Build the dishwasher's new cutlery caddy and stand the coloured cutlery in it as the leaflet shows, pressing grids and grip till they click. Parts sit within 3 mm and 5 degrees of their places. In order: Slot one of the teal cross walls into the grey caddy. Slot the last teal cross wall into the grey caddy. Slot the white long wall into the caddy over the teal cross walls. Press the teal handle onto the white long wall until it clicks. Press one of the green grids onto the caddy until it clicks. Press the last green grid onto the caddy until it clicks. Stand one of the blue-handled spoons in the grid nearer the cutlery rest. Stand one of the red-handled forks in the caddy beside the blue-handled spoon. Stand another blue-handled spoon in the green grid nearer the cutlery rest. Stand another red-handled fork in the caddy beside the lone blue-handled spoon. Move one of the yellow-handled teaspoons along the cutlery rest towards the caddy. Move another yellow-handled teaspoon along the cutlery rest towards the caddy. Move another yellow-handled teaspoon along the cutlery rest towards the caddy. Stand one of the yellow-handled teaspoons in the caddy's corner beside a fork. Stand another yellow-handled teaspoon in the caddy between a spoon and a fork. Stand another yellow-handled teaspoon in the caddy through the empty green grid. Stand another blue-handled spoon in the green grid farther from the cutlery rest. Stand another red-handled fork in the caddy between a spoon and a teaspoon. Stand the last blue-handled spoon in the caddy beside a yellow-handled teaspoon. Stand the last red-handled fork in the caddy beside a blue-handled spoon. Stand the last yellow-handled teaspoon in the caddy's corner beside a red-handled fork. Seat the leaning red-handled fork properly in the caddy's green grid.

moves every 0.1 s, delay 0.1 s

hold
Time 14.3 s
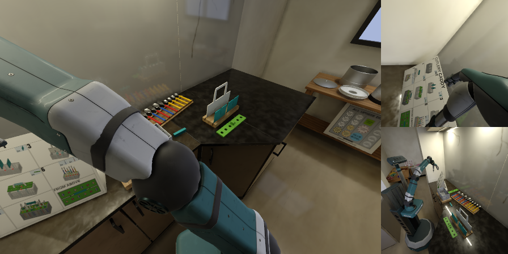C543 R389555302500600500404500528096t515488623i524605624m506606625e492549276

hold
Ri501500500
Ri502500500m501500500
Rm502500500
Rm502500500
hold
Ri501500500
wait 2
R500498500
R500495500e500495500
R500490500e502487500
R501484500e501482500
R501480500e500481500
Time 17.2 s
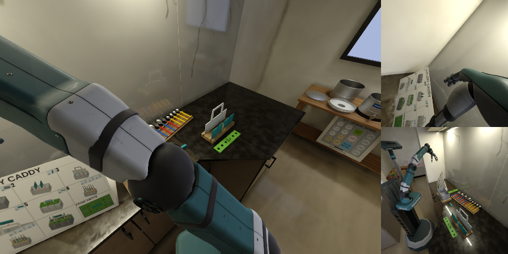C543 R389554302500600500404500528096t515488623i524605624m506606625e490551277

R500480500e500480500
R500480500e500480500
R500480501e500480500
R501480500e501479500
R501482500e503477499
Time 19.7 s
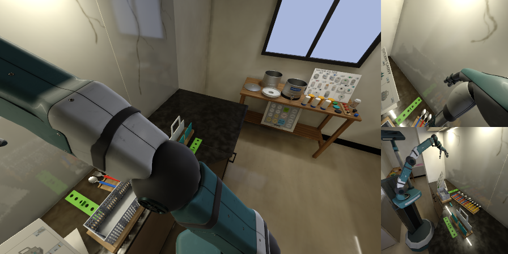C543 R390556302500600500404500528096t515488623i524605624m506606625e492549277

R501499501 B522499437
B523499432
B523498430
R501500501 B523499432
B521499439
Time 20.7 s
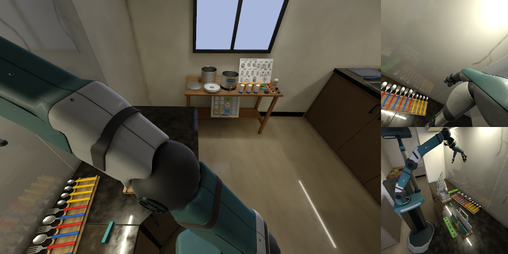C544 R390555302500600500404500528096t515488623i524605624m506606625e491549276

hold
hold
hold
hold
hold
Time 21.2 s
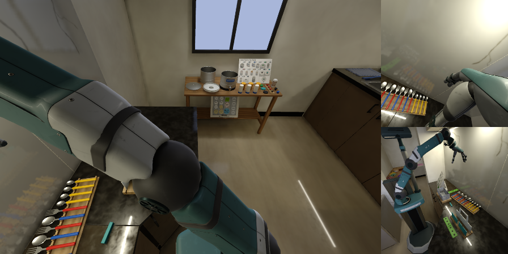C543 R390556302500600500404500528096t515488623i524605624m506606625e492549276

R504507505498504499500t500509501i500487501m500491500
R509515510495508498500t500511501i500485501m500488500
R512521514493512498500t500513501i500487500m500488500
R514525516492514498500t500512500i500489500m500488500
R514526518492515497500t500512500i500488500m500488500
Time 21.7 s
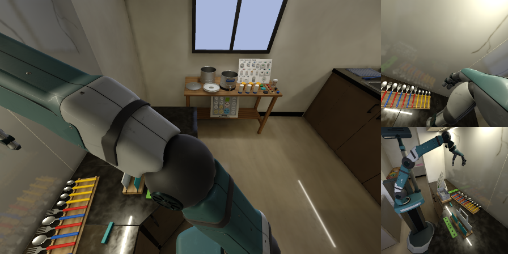C543 R394565307502599490410506543074t515502624i524589625m506593625e499545276

R514527519492515497500t500512500i500487500m500488500
R514527519492516497500t500512500i500488500m500488500
R515526519492516498500t500511500i500488500m500488500
R514526519492516498500t500510500i500489500m500488500
R514526519492516497500t500509500i500495500m500489500
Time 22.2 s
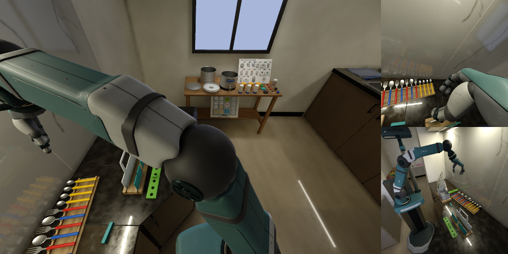C543 R402579316501596474428519566038t515519624i524570626m506574625e504542278

R513526519493516497500t500509500i500497500m500495500
R514526519493516497500t500503500m500496500
R514526519493516497500t500504500
R514527519493516498500t501507498i499495499m500495498
R514527518494516498500t500501500i500499500m500499500
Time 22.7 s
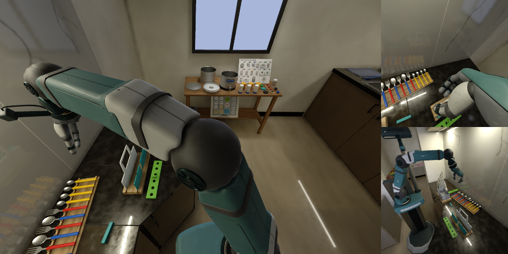C543 R409594325496592461452533582024t515527624i524566625m506566625e506542281

R515526518494517497500t499500500
R516526518494517497500t499498501
R515527519494516497500i500501500
R515527518494516497500
R516528518494517498500
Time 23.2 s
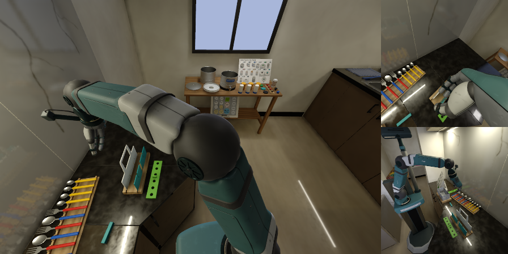C543 R416609334486587452482545587023t515527625i524566625m506566625e506543285

R517528518495517498500
R517528518495517498500
R518528518495517497500
R518529517495517497500
R518529517495517497500
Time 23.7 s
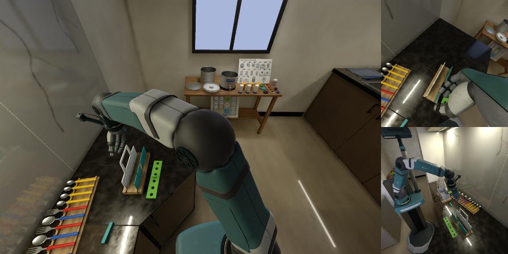C543 R425625343474583451513554583023t515527625i524566625m506566625e506545290

R518529517495517497500
R518528517496517497500
R518529516496517497500
R517528516496517497500
R516528516496517497500
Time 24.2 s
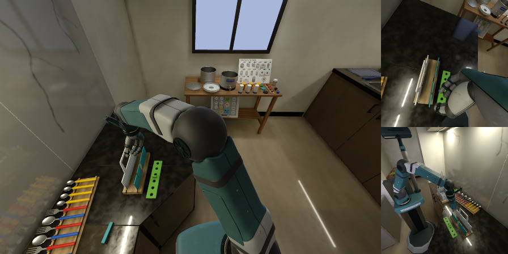C543 R434641352462580454542559569023t515527625i524566625m506566625e504549297

R514527516496517497500
R513526516496517496500
R511526515496517496500
R508524515496517496500
R505522515496517496500
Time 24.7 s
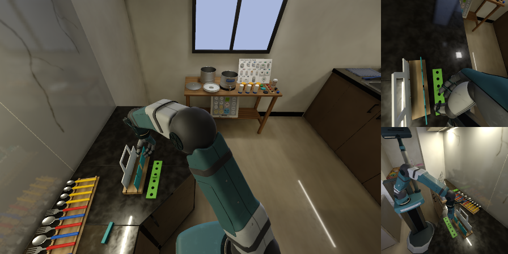C543 R441656362454580462567560544023t515527625i524566625m506566625e501556306

R502520515496517495500
R497517515496517495500
R491515515496516494500
R485513514496516493500
R481512514497515493500
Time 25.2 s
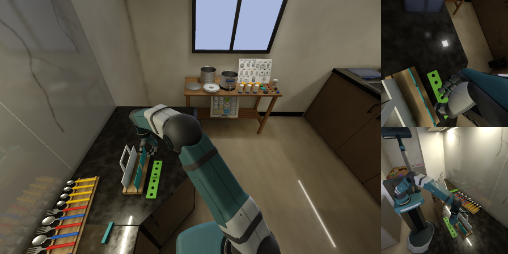C543 R437664370452583470582554518023t515527625i524566625m506566625e493570315

R479513512498513494500
R480514509498511494500
R486514506499507496500
R493513503500503498500
R498508501
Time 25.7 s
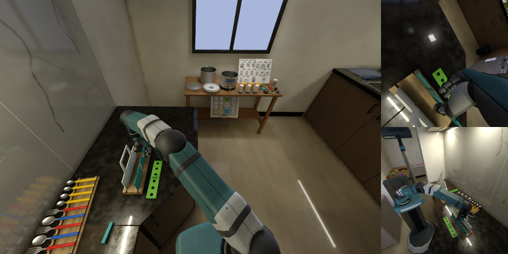C544 R429672374455586475589546501023t515527625i524566625m506566625e486588321

hold
hold
R501500500500500500500
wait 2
R500499500
hold
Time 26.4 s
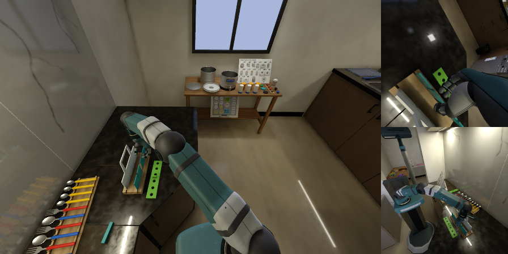C543 R429673375455586475589546501023t515527625i524566625m506566625e485589321

hold
hold
R501510502
R502519503
R501520503
R501515503500499501500
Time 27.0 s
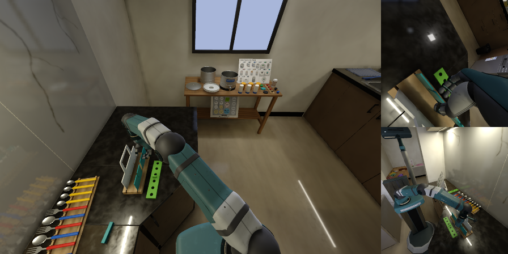C544 R429678375455586475589546501023t515527625i524566625m506566625e485593322

R501508501
R501502500500500500500
hold
Rt500506500i500495500m500495500
hold
Rt500506500i500495500m500495500
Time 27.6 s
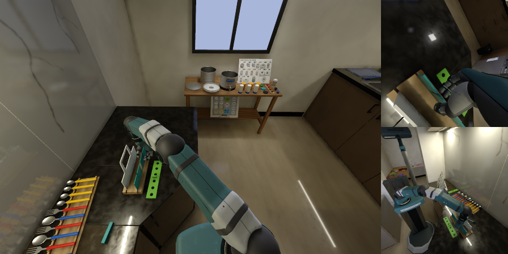C543 R429681376455586475588547502019t515530625i524564625m506564626e485594322

Rt500505500i500495500m500495500
Rt500505500i500495500m500495500
R500500500t500505500i500495500m500495500
Rt500505500i500494500m500494500
Rt500500499i500499500m500495500
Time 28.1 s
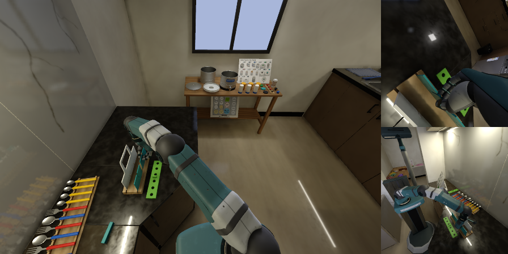C543 R429681376455586475588547502005t515536625i524558626m506556626e485594322

Rt500503499i500498499m500499499
Rt501507497i499497498m500499498
R500498500t501511497i499495498m500498498
R500490500t501509498
R500482500t500508498m500496499
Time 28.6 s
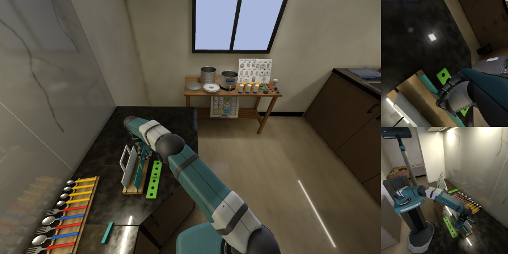C544 R429680376455586475589547502003t515538624i524557626m506556625e485593322

R500475500t500507498
R500474501m500496498
R501483501
hold
hold
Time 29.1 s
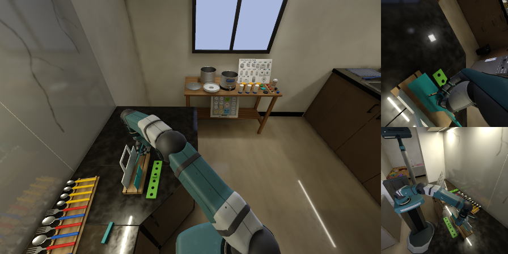C543 R429669376455586475588547502000t515539624i524555625m507555625e486588321

hold
R501487497t501507498i499496499m499496498
R503474493t501513495i498493498m499493497
R505467482500501499500t502518493i498491497m499491496
R507467470499501498500
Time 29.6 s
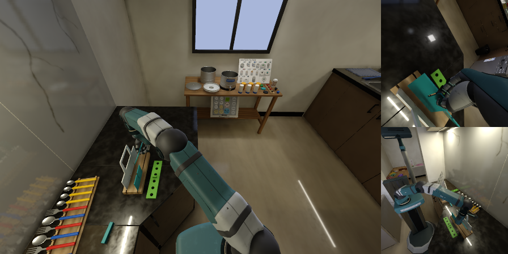C544 R430662374455586475589546502000t515540624i524555625m506554625e488580318

R509472460499499498500i498491496
R509479454499497498500
R507485451499495498500
R505490450499493499500
R503493450499491500500
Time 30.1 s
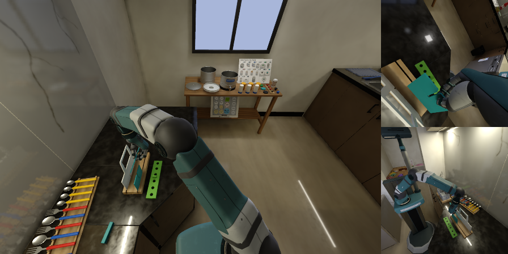C543 R434650350459587472590544505000t515540624i523554625m506554625e493559302

R501494450500488501500
R498496450500486502500
R496497451499484502500
R494498452499483502500
R493499453500483503500
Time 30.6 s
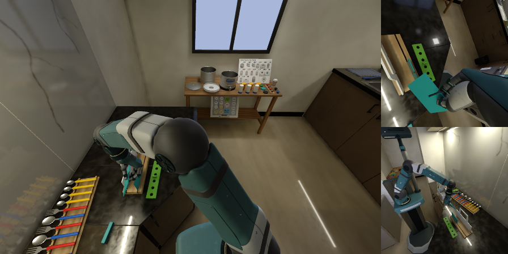C543 R433648321464586463584547528000t515540624i523554625m506554625e497548287

R492500454500483504500
R492500455500482503500
R491500455499482503500
R490500454500482503500
R489499453500483503500
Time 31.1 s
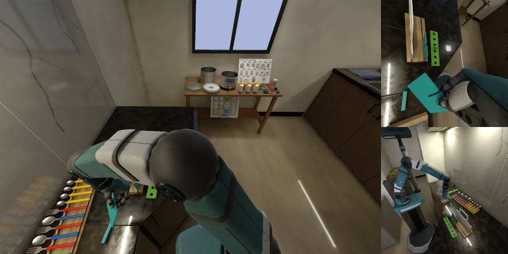C543 R427648294474584452567552553000t515540624i523554625m506554625e498545275

R488498453500483503500
R489497454499483503500
R489496454499483503500
R488495454499483503500
R489496456499484502500
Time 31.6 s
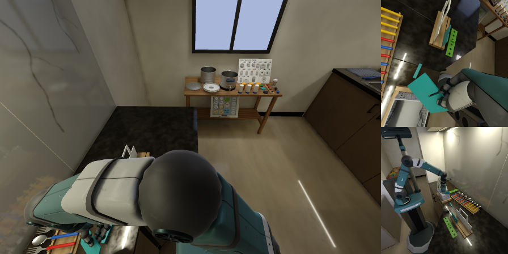C543 R421647266486582445543555571000t515540624i523555625m506554625e497544265

R491501462499487502500t501517493m499491495
R493507471499490502500
R496511483500494501500
R498511494500497501500
R499507500
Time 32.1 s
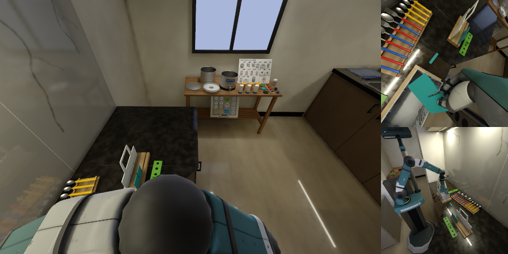C543 R418650250496581442527557578000t515540624i523555625m505554625e493547260

hold
hold
hold
hold
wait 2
R502502501500500501500
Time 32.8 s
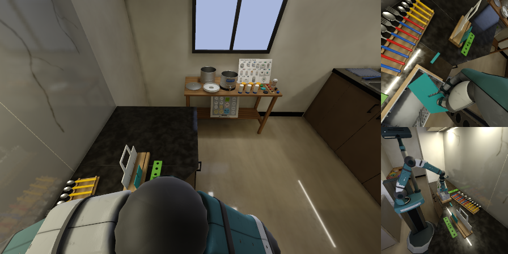C543 R417651250495581442526557578000t515540624i523555625m505554625e493547260

R503505502500500502500
R503505503500500503500
R502505503500500503500
R502505501
R501505500
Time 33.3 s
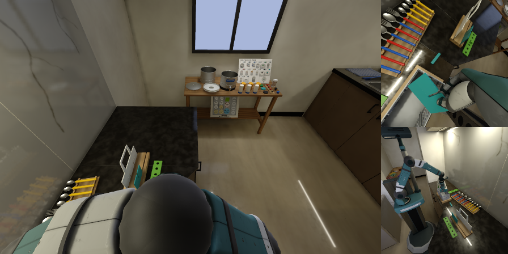C543 R418654251492581442524558578000t515540624i523555625m505554625e494546260

R500506500t500517494m500492496
R500507500
R500507500
R501506500
R501504500
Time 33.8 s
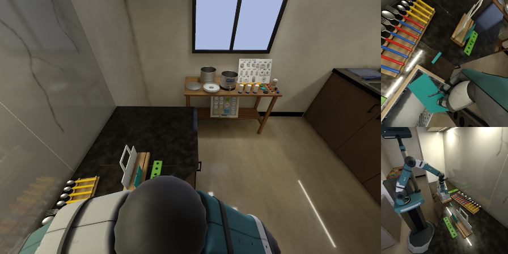C543 R418657251492581442524558578000t514540624i523554625m505554625e492547260

R500503500500499500500
R498502502500495500500
R496501504499491500500
R494501505499487501500
R493501505499486501500
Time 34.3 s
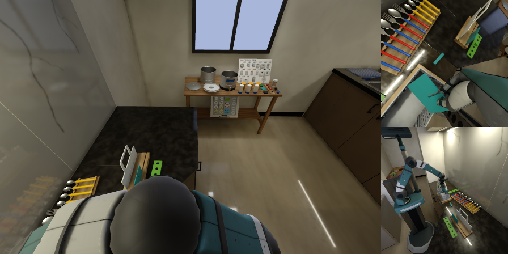C543 R417658252499580440514559579000t514540624i523554625m505554625e490549261

R494500504499487500500
R496500502499490500500
R496500502499491501500
R496501502499491501500
R497503502
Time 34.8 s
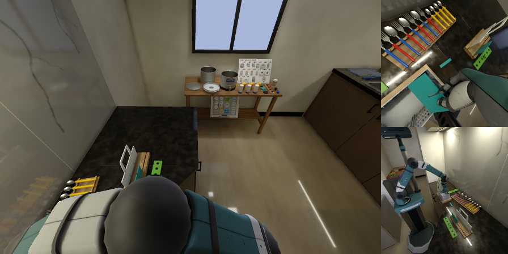C543 R415659254511579440497561579000t514540624i523554625m505554625e487551262

R499505501
R501506500500500500500
R501506500
R500504500
hold
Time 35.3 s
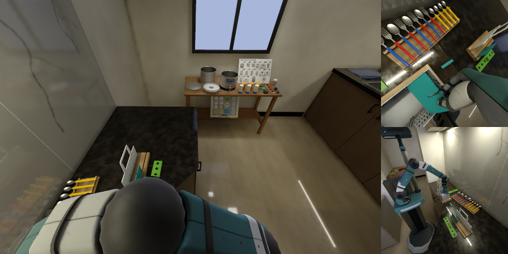C543 R415662254512579440496561579000t514540624i523555625m505554625e486552262

hold
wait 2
R500498499
R500496499
R500495500
R500495501
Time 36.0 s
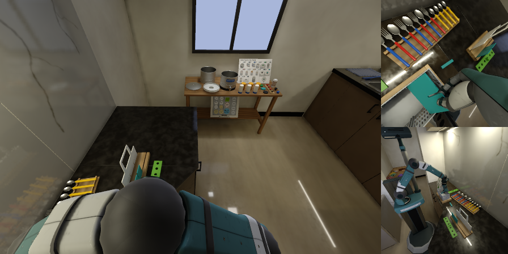C543 R415660254512579440496561579000t514540624i523555625m505554625e487551262

R500496501500500499500
R501497501
hold
hold
R500500500
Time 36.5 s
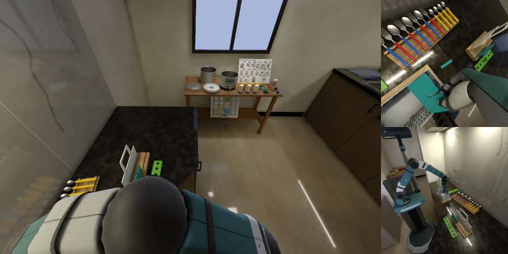C543 R415659254513579440496561579000t514540624i523555625m505554625e487551262

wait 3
R500500499500500499500
hold
R500502499500500499500
R501503500
R501504500
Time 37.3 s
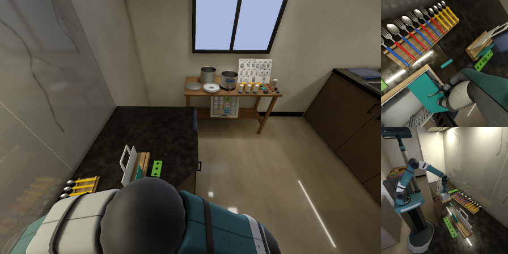C543 R415660254514579440497561579000t514540624i523555625m505554625e486552262

R500504500
R500505500
R500505500
hold
Rt501517493i499492497m500491495
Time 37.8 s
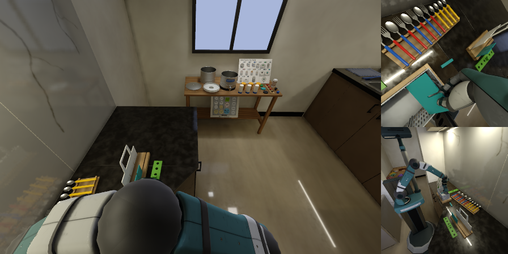C544 R415662254514579440497561579000t514541624i523554625m505554625e485553262

hold
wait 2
R500500499
R500498499
R500497499
R500496499
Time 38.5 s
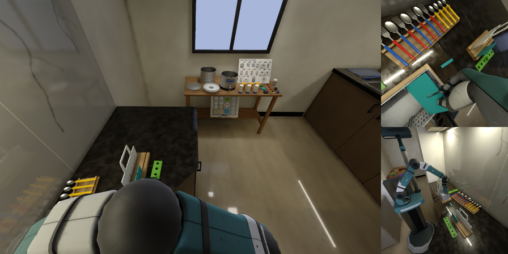C543 R415661254514579440497561579000t514541624i524555625m506554625e485552262

R501496500
R501497501
R501499501500501499500
hold
R500500500500500500500
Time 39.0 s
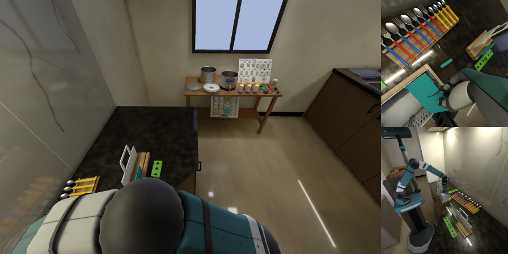C543 R415660254514579440499561579000t514541624i524555625m506554625e486552262

hold
hold
R500498501500500499500
R499496501500500498500
R499498501
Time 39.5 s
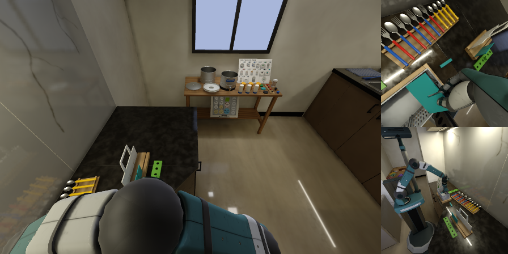C543 R415660254515579440499561579000t514541624i524555625m506554625e485552262

R500502500
R500504500
R500504500
R501505500
R501505500
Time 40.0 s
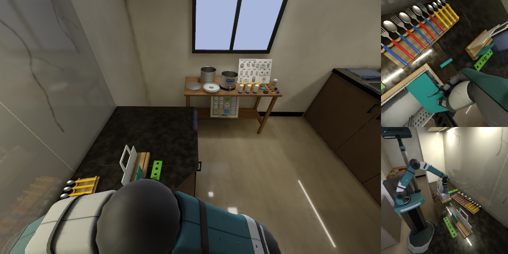C543 R415662254515579440499561579000t514541624i524555625m506554625e484553262

R500503500
hold
hold
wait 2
R500498497t501512495i499494498m500492496
R499495493500499499500t501509497i499496499m500494497
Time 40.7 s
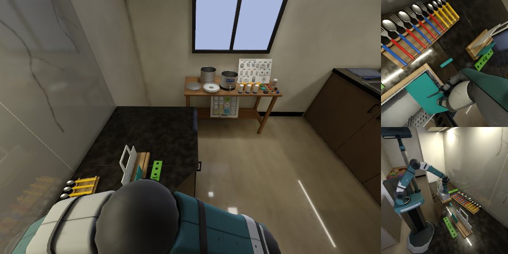C544 R414662254515579440499561579000t514541624i524555625m506554625e484553262

R499494491t500507497
R500495491t500506498i499497499m499495498
R500496490t500506498m499496498
R500497490500500500500t500506498i500498499
R500498490t500506498
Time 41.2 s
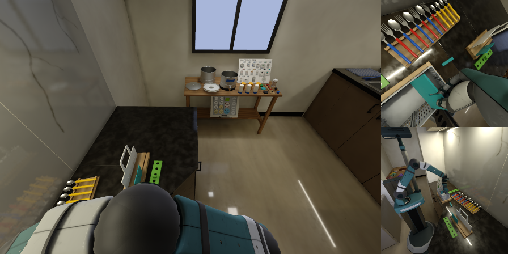C543 R414659248517579441499560580001t515538624i524554625m506553625e485553260

R500498490m500498499
R500499489500500500500t500506498
R500501489i499499500
R500502490t499507498
R500503491500500500500
